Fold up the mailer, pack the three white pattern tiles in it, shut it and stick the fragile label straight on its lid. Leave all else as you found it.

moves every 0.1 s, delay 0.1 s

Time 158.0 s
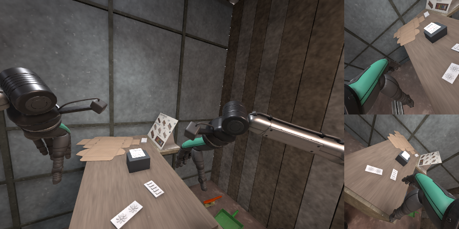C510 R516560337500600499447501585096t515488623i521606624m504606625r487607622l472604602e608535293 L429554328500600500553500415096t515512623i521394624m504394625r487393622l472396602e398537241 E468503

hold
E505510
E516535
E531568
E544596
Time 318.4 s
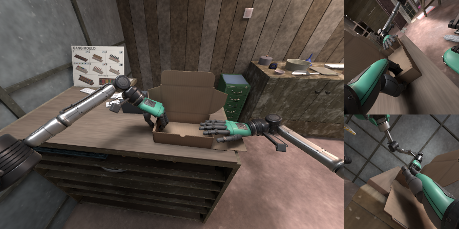C539 R541606334437578498422437496029t555604574i527643597m504653602r482646596l461623585e606571260 L483597346506600503401505515008t516466623i523442623m506442623r490457554l478458551e406564290 E506532

L506504502498500513500t500500499i500496500m500496500
Rl494489509 L506500502499500510500t500508500i501489501m500489501r500503504l500500502
R502518501 L506499501499500507500t499517501i501483502m500484502r500501505l501502505
R502515501i503490511l493489510 L506501501t499525501i501479502m500480502r500502508l500501503
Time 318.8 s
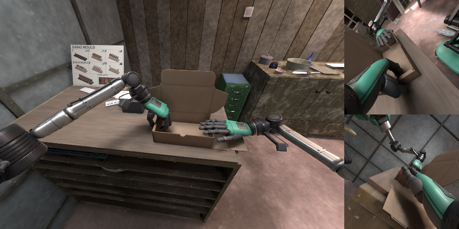C539 R541606333437578498422437496029t555604574i527643597m504653602r482646596l462623585e606571259 L484597345489599503402489514019t516471623i523436623m506437624r490457556l478458552e409559293 E506532

R502510501l492488510 L505504502t499516501l501502505
R502503501l492489509 L504504502t500506500i500493500m500492500r499500503
R502496500496501496500i503491509 L504504502r500500502
R504486499498502495500i503494506 L505503501500500500500t500499500r500500502l500500502
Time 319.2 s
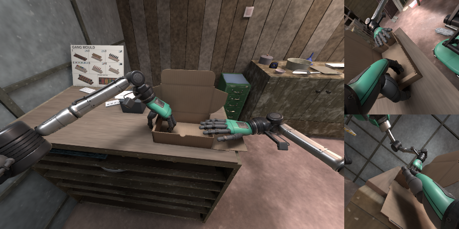C539 R542605333438579497422438497028t555604574i527641600m504653602r482646596l460620588e607570258 L485597345486599502402486514060t515492624i524416625m506417625r490459564l479461558e411559293 E506532

R507474498499504494500 L505503500
R509461497500506491500i499503497l499499501e519474489 L504502499
R510453497500508488500i497507492l504507495e520468488 L503502498
R512451498499509486500i497507492l505509493e517468491 L503503499
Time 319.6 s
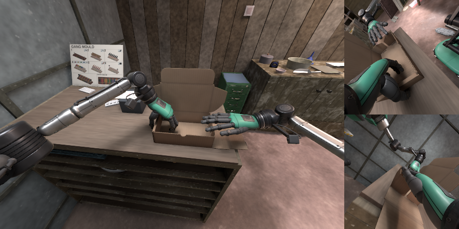C539 R544595331445583500417445501025t555604574i530636605m504653602r482646596l455612594e612564254 L487597344486599502402486514060t515491624i524416625m506416625r490459565l479461559e411559293 E506532

R512451499498510485500i498505494l504508493e514471491 L503505499
R511458499498509487500l502504496e509476495 L502508500
R508468500499507490500e505482498 L501511500
R504481500499504494500 L500514500
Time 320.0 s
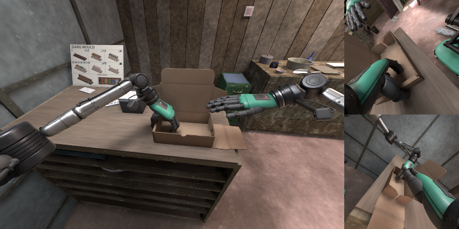C539 R550576331464593504408464514029t555604574i527643597m504653602r482646596l460622586e618552251 L488599344486599502402486514059t515491624i524417625m506417625r490459565l479461560e412560293 E506532

L499516501m500498501
L499517501i500497501m501497501
R501502502 Li500496501m501496501
Li500495501m501494501
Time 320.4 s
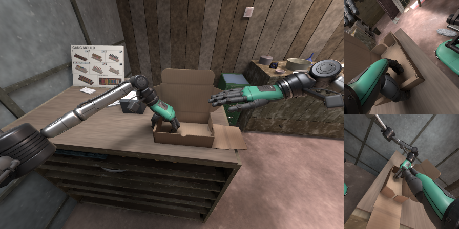C539 R551571331469595505406469517029t555604574i527643597m504653602r482646596l460623585e619550252 L489599345489599502402489514057t515491624i524419624m506419625r490459565l479461560e412561294 E506532

Lt500499501i499494502
Li499493502m500493502
Li499492502m500493502
Lt501498500i499491501m500494501
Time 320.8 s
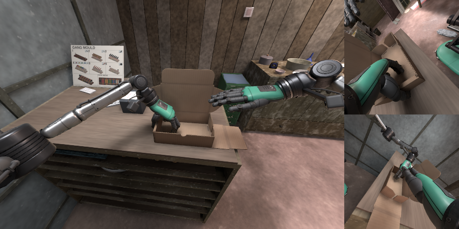C539 R551571331469595505407469517029t555604574i527643597m504653602r482646596l460623585e619550252 L489599345490599502402490515058t515492625i524420625m506417625r490459565l479461560e412561294 E506532

Li500490501m500494501
R500501502 Lt501498500i500490500m500494501
Li500489500m500494501
Li499488500
hold
R501502503t501500500r500501499 Li499488500
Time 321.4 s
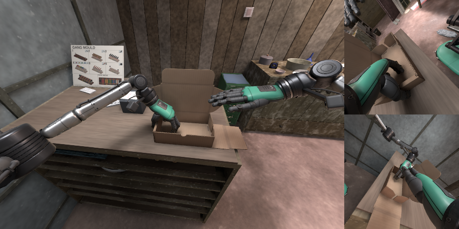C539 R551571331469595505407469517029t555604574i527643597m504653602r482646596l460623585e619550252 L489599345490599502402490515058t515490625i524419626m506415625r490459565l479461560e412561294 E506532

Rt513491505i498495506m500490509r501498502 Li500487500
Rt523465522i494487513m499449524r502472520l501490509 Li500486499
Rt511435539i491472522m500406505r505422519l507456519 Lt500499499
Rt474415544i491470520m502409464r507402481l516424498 Li499485499
Rt446420527i495480511m503447453r506430452l516432466
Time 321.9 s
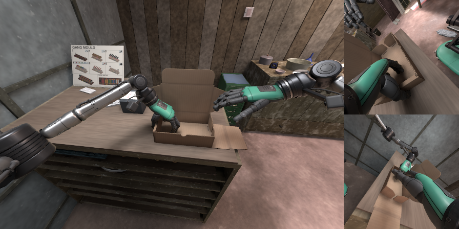C539 R551571331469595505407469517027t576570597i520629611m503596625r484610618l463606598e619550252 L489599345490599502402490515058t515490625i524418625m506415625r490459565l479461560e412561294 E506532

Ri498488505l505464459
Rt470474498l505493477 Lt500501500i500484499m500496501
Rt488489497m500500495r500499493l504501492
Rt492495499r500500495l502501496
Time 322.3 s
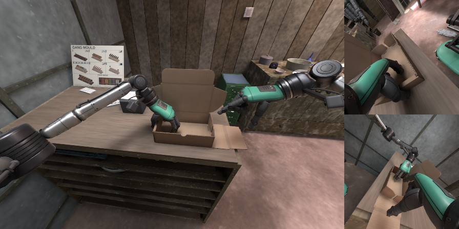C539 R551571331469595505407469517067t523492624i515606623m506543578r490540571l477539564e619550252 L489599345490599502402490515058t515490624i524418625m506415625r490459565l479461560e412561294 E506532

Rm500500497 Li500483499
Rt498500500 Lm500497502
hold
Li500482499
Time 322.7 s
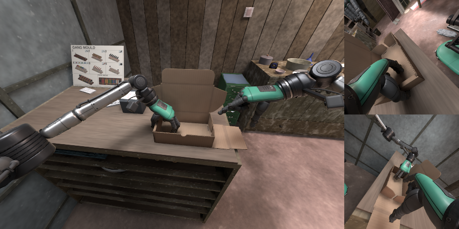C539 R551571331469595505407469517072t515487623i515605623m506543574r490540566l478540560e619550252 L489599345490599502402490515059t515491624i524418625m506415625r490459565l479461560e412561294 E506532

hold
Lm500497502
hold
hold
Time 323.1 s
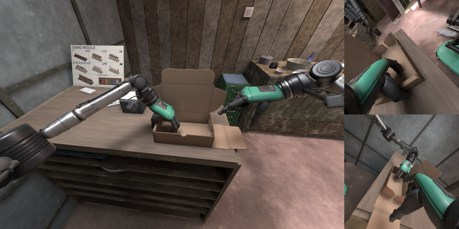C539 R551571331469595505407469517071t515488623i515605623m506543574r490540566l478540560e619550252 L489599345490599502402490515062t515491624i524412625m507415625r490459565l479461560e412561294 E506532

Li500490500
Lt500500501i500492500
Rt500501500i500498501 Li500495500m499496501
R501502503t500506501i500487502 Lt500495500i500501500m499501500
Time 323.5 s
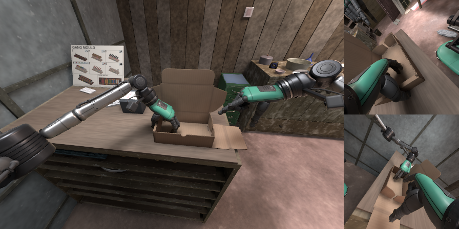C539 R551571331469595505407469517071t515488623i515605623m506543574r490540566l478540560e619550252 L489599345491600502402491515065t515491624i524407625m507416626r490459565l479461560e412561293 E506532

R502504503t500511501i500482497 Lt500489499i500506500m500505499r500500498l500500498
R504506503500500499500t500513500 Lt501482498i499510500m500508498r500500497
R506509503t500512496i500490488 Lt501481498i499511501m500508499l501500497
R506510503499501498500t500512489i501489485 Lt500486499i499509501m500502500r500500497
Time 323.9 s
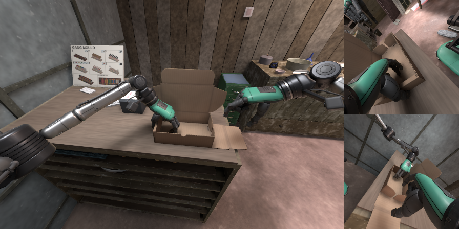C539 R552572331470595505406470517049t515501624i515587621m506543574r490540566l478540560e619550251 L489599345491600502401491514059t515489624i524407624m507422624r490459563l478461558e412561293 E506532

R507511504499501498500t500512484i501489489 Lt500490500i499507502m500498501r500500497l501499498
R508511504499500498500t500510487i501490495 Lt500494500i499506502m500496501l500500498
R508512504499500498500t501512492 Lt500495500i499505501m500496500r500500497l500500498
R507512504499500498500t501510498i500495500 Lt500496500m500497500r499499498l500499498
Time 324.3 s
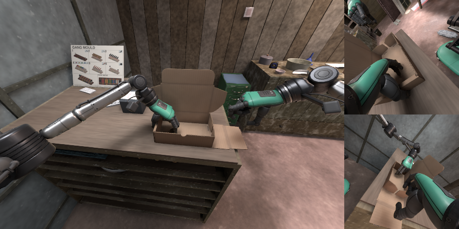C539 R555576331473596505406472518026t516516608i517572608m506543574r490540566l478540560e619550251 L489599345491600502401491514060t515489624i524407625m507421625r490459560l479460555e412561293 E506532

R507512504500501498500t500502499i500496499m500500499r500500499 Lt500497500i500503500m500498500r499499500l500499500
R507512504500501498500i500499500m500501500r500501500 Lt500497500m500498500r500500502l500500501
R507511504499500497500t501500500m500500501 Lt500497500r500500503l500501502
R507511503499500497500t501502500m500500501
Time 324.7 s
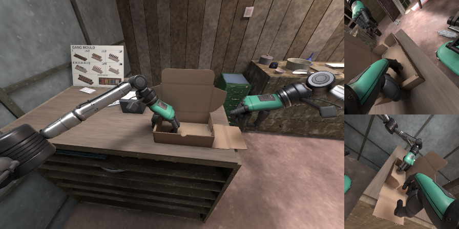C539 R558581332475597505405475519020t516521606i517569608m506544574r490540566l478540560e619551251 L489599345491600502401491514062t515490624i524407624m507418625r490459560l478460555e412561293 E506532

R507511504i500499500 Ll501500501
R507512503499501498500t500504499i501495498m500500498r500500498l501500499 Lt500496500
R507512504499500498500t500502500i500499500m500500499r500499500l500499500
R507512504500500498500i500501500 Lm500500501
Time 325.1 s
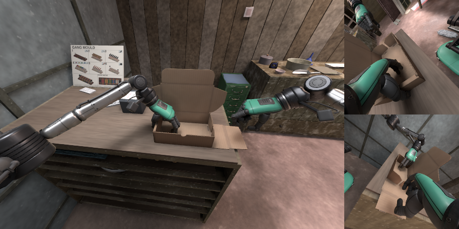C539 R560585333479598504404478520015t517525606i518566607m506543574r490541565l479539559e619552251 L489599345491600502401491514062t515490624i524407624m507418625r490459562l479460556e412561293 E506532

R507512503500500498500m500500501r500500501
R507512503499501498500 Li499504501
R507511503499501498500
R507511504499500498500
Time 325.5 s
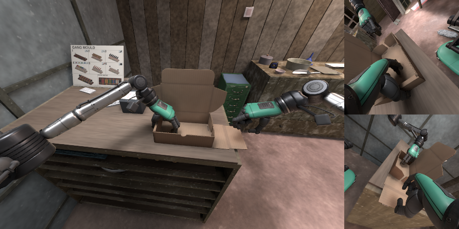C539 R563590333481598503404481520015t517525606i517568607m506543574r490540566l478539560e618553251 L489599345491600502401491514062t515491624i524407624m507418625r490459562l479460556e412561293 E506532

R508511504499500497500
R507511504
R506511503500501498500
R505510503
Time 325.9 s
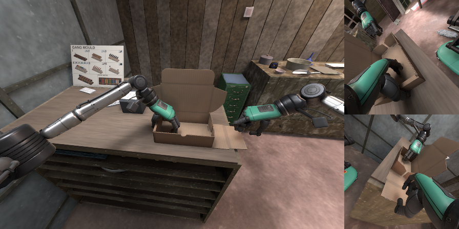C539 R566594334484599503403484521015t517525606i517568607m506543574r490540566l478539560e618553251 L489599345491600502401491514062t515491624i524408624m506418625r490459562l479460556e412561293 E506532

R504507503500500499500
R503504503499500499500
hold
hold
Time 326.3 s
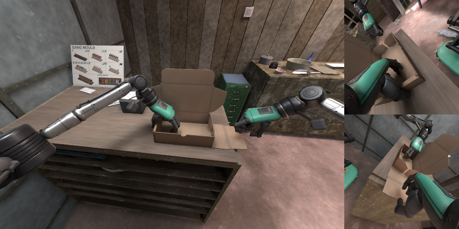C539 R568596335486599503403486521015t517525606i517568607m506543574r490540566l478539560e618554251 L489599345491600502401491514062t515491624i524408624m506418625r490459562l479460556e412561293 E506532

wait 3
R500501501
Re501497500
hold
hold
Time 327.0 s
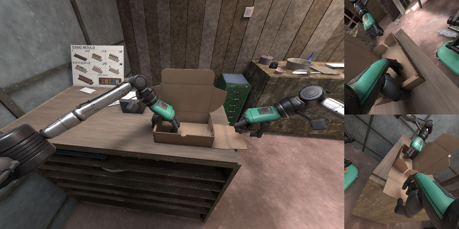C539 R568596334486599502403486521015t517525606i517568607m506543574r490540566l478539560e618553251 L489599345491600502401491514062t515491624i524408624m506418625r490459562l479460556e412561293 E506532

hold
R501505502501500505500
R502509502502500510500
R503513502503500514500
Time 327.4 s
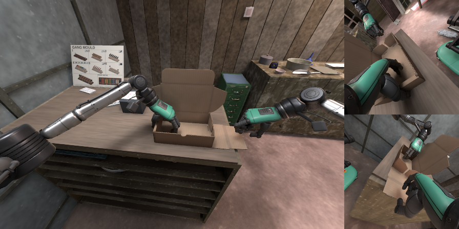C539 R568597334482598504404481521015t517525606i517568607m506543574r490540566l478539560e618554251 L489599345491600502401491514062t515491624i524407624m506418625r490459562l479460556e412561293 E506532

R503514502504500517500
R502516502505500518500
R501516502504500518500
R498515503503501516500
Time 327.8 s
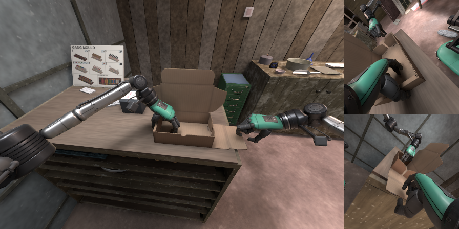C539 R567602335459591509411458519015t517525606i517568607m506543574r490540566l478539560e618559248 L489599345491600502401491514062t515491624i524408624m506418625r490459562l479460556e412561293 E506532

R495512503503501514500
R489508503502500508500
R486503503500500502500e498501503
R486497504498500494500e502492503
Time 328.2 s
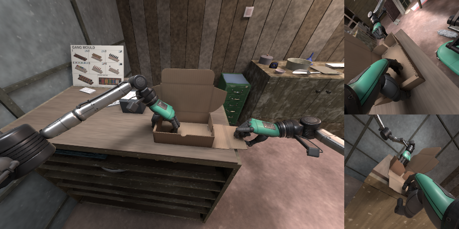C539 R564605335444582513420443517015t517525606i517568607m506543574r490540566l478539560e616565247 L489599345491600502401491514062t515491624i524408624m506419625r490459562l479460556e412561293 E506532

R491493504497500488500
R494491503496500484500
R495490503496500482500
R496490503496500481500
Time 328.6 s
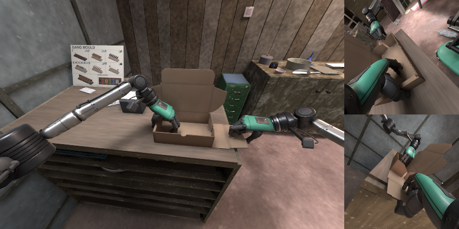C539 R561602336460591509411459520015t517525607i517568607m506543574r490540566l478539560e617561249 L489599345491600502401491515062t515491624i524408624m506419625r490459562l479460556e412561293 E506532

R495491503496500482500
R494488503496500485500
R493484503497500489500
R491479503498500494500
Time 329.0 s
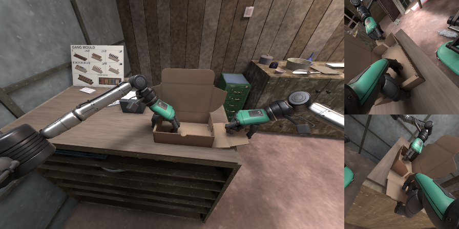C539 R559598336483598504404482521016t517525607i517568607m506543574r490540566l478539560e617555252 L489599345491600502401491514062t515491624i524408624m506419625r490459562l479460556e412561293 E506532

R489475504i500498500e498490508
R486474504i500495501e498490508
R484476504
R482479505i501495500
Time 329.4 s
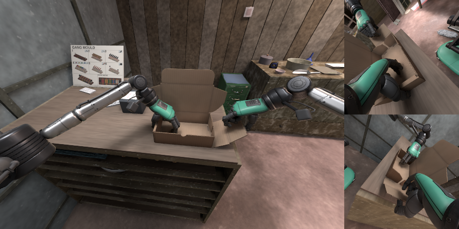C539 R555588336487599503403486521014t517525607i517565608m506543574r490540566l478539560e616551256 L489599345491600502401491514062t515491624i524408624m506419625r490459562l479460556e412561293 E506532

R481481505499500499500i501494500
R480484505499500495500i501494500
R479488505498500490500i501495500
R479491505497500489500i501494500
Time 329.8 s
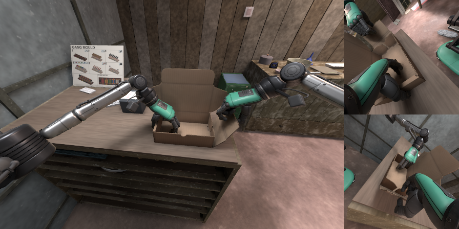C539 R547580337492600502403491521011t517525607i519559608m506543574r490540566l478539560e614549260 L489599345491600502401491514062t515491624i524408624m506419625r490459562l479460556e412561293 E506532

R482493504497500490500i500494500
R489496503498500492500i500495499
R494498503498500494500t500505498i500498497m500500499r500500499l501501499
R496501503498500494500t501511496i502494494m500500497r500500497l501501498
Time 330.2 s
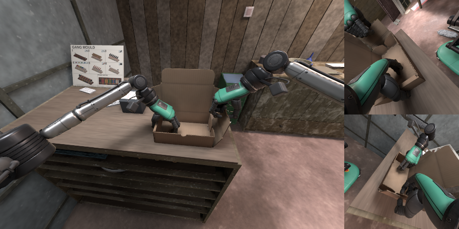C539 R541577338506600499403506522008t517525607i519552608m506543574r490540566l478539560e609546268 L489599345491600502401491515062t515491624i524408624m506419625r490459562l479460556e412561293 E506532

R496502502498500493500t501515494i502490492m500500497l501500497
R496505502498499489500t502513495i502490494m500500497r500500497l501500497
R497509502496500485500t502513495i502489495m500500497r500500497e487490514
R498515502496500485500i502488494m500500497r500500497l500500498e487491513
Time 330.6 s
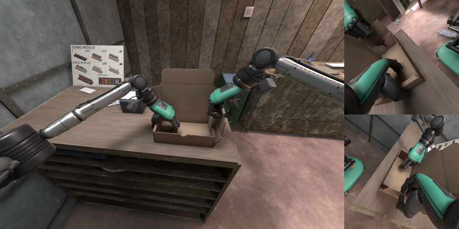C539 R540578338518598497404518521000t518534605i520549604m506544570r490540563l479539556e605544272 L489599345491600502401491514062t515491624i524408624m506419625r490459562l479460556e412561293 E506532

R500520502497500488500t502512493m500500497r500500497l500500498
R502523502498500492500i503487491m500500497r500500497l500500498
R504524502i503487490m500500497l500501498
R506519501499500500500m500500497r499501498l500501498
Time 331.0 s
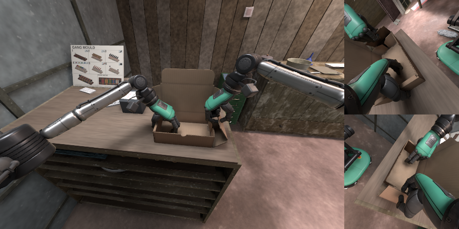C539 R541584338533594493408534521000t517535606i520549607m506544567r491540559l479539554e601542276 L489599345491600502401491514062t515491624i524408624m506419625r490459562l479460556e412561294 E506532

R508511501500500504500t501510494i502489492r500501499
R512501501502500509500t501503498i501496497m500500501r500500501l500499500
R516495500503500513500t500499500i500501500l500499501
R517492500503500517500t500498500
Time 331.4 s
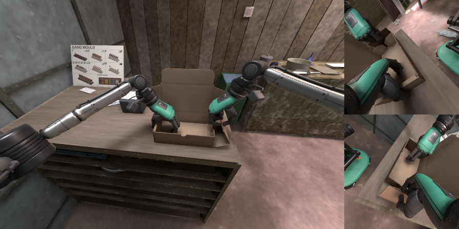C539 R545586337526596495406527521000t517535606i520549607m506544565r490540559l479540552e604544273 L489599345491600502401491514062t515491624i524408624m506419625r490459562l479460556e412561293 E506532

R515492500503500518500t500497501i500502501m500500501
R513489501504500516500t500497501i499503501
R510486502503500514500t500494501i499507501m500500502r500500501l501500501
R506481502502501510500t500491500i498515500m500500504r500500503l501499502
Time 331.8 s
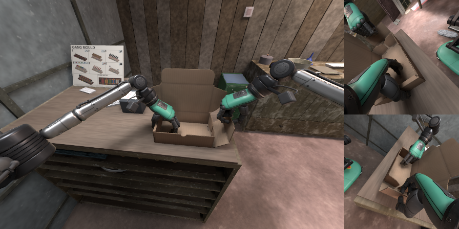C539 R549582337503600500402503522002t517531607i519552608m506544567r490540559l478539553e611547264 L489599345491600502401491515062t515491624i524408624m506419625r490459562l479460556e412561293 E506532

R503478502501503506500t500498499i499507500m500500505r500500504l500500502
R499477501500508501500t500496500i499508500m500500505r500500504l500500502
R496480500499513498500t499493500i499509500l500500502e504487496
R495484500498514497500t498487504i498514499m500500502r500500502
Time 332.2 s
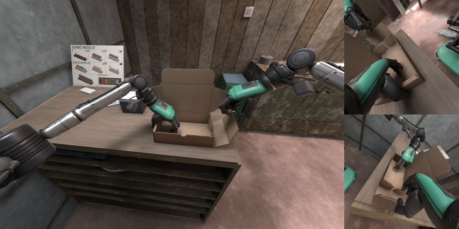C539 R550573336497600502404496529014t517524607i518564608m506543572r491540564l479539556e614546261 L489599345491600502401491515062t515491624i524408624m506419625r490459562l479460556e412561293 E506532

R496488501498512498500t498491503i498511500r500500502l500500502
R498494502499507499500t499496500i499506500m500500501
R499498502500503499500t500501497l500500502
Rt501503497
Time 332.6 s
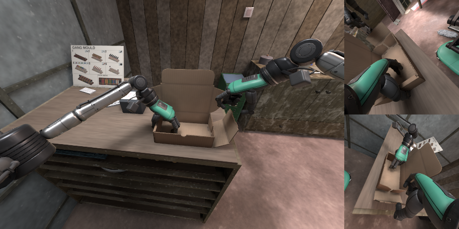C539 R548568336500600500409499542031t515514609i516577608m506543574r491540566l479539558e615542260 L489599345491600502401491514062t515491624i524408624m506419625r490459562l479460556e412561293 E506532

hold
hold
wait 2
Rt500498503i500503505m500500504
Rt503491512i501512514m499502520
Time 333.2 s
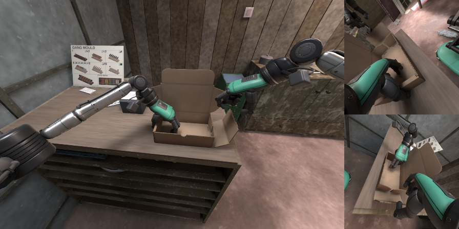C539 R548568336500600501410500543028t516517607i516577608m506543574r491540566l478539559e615542260 L489599345491600502401491514062t515491624i524408624m506419625r490459562l479460556e412561293 E506532

Rt499482517i505523516m498522542
Rt498477512i507523509m499555544
Rt498481504i506511503m501553527
Ri503503500m502538507
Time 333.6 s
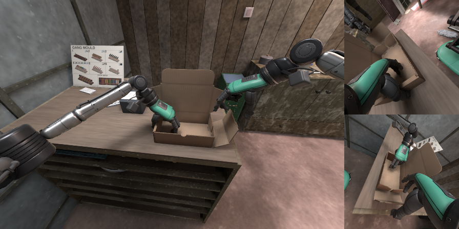C539 R548568336500600501410500543082t516495624i521604625m505580624r491540566l478539559e615542260 L489599345491600502401491514062t515491624i524408624m506419625r490459562l479460556e412561293 E506532

Rt499495499i501501500m501517500
hold
hold
R504502501500500502500t500503501i501497501m500498500
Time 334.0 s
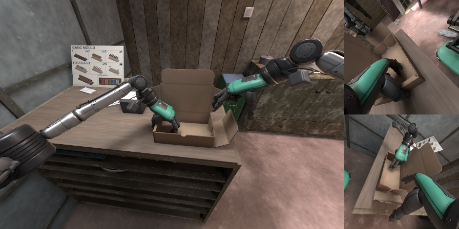C539 R548568336500600501410500543096t515488623i523605624m506606626r491540566l478539559e615542260 L489599345491600502401491514062t515491624i524408624m506419625r490459562l479460556e412561293 E506532

R507502500502500505500t500508502i500491501m500492500
R513503497504499509500t500511502i500488501m500488500
R517504495505499513500t500512501i500489500m500489500
R520506494506499516500t500510500i500490500m500489500
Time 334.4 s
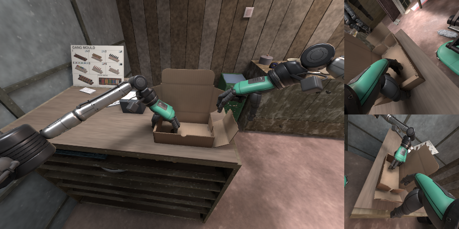C539 R551569335491599505410490542083t515497625i523594626m506596626r491540566l479539559e617543256 L489599345491600502401491515062t515491624i524408624m506419625r490459562l479460556e412561293 E506532

R521506493507499516500t500508499i500491499m500489499
R522507494507498516500t500508500i500497500m500495500
R521507495507498516500t500503500i500497500m500496500
R518509498506498516500t500499500i500499500m501500500
